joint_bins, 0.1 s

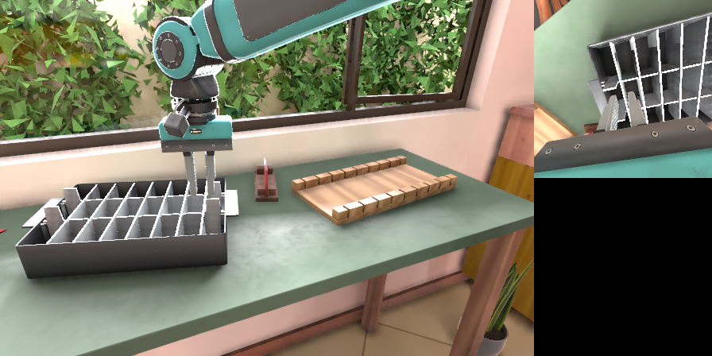R joints -30 8 101 0 71 56, 638 327 859, 0 0 -100, 45 89 0, 18. Camera 153 513 1103, 76 -50 -41, -55 -84 0

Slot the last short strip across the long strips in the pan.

128 127 124 128 133 128 43
